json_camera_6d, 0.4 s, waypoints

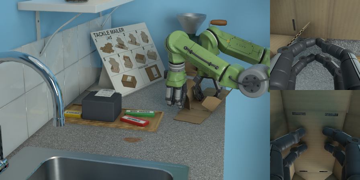R 300 32 1621, -2 96 29, 92 13 -37, 31, tips 18 -25 146, 18 22 146, -18 27 146, -18 -24 146. L 160 52 1504, 5 88 48, -45 45 -77, 0, tips 19 7 146, 18 -6 146, -18 -6 146, -18 7 146. Base. Camera 532, 1 -95 -30
{"right": {"position": [0.300, 0.032, 1.621], "rotation": [0.393, -0.264, 0.881, 0.919, 0.133, -0.371], "gripper": 0.031, "thumb": [0.018, -0.025, 0.146], "index": [0.018, 0.022, 0.146], "middle": [-0.018, 0.027, 0.146], "ring": [-0.018, -0.024, 0.146]}, "left": {"position": [0.160, 0.052, 1.504], "rotation": [0.892, 0.180, -0.414, -0.450, 0.449, -0.772], "gripper": 0.000, "thumb": [0.019, 0.007, 0.146], "index": [0.018, -0.006, 0.146], "middle": [-0.018, -0.006, 0.146], "ring": [-0.018, 0.007, 0.146]}, "base": [0.000, 0.000, 0.000]}

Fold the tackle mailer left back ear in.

{"right": {"position": [0.301, 0.045, 1.625], "rotation": [0.397, -0.270, 0.877, 0.918, 0.130, -0.376], "gripper": 0.039, "thumb": [0.018, -0.027, 0.147], "index": [0.018, 0.028, 0.148], "middle": [-0.018, 0.021, 0.147], "ring": [-0.018, -0.027, 0.147]}, "left": {"position": [0.222, 0.052, 1.505], "rotation": [0.888, 0.234, -0.397, -0.458, 0.540, -0.706], "gripper": 0.000, "thumb": [0.019, 0.004, 0.145], "index": [0.018, -0.003, 0.144], "middle": [-0.018, -0.003, 0.144], "ring": [-0.018, 0.004, 0.144]}, "base": [0.000, 0.000, 0.000]}
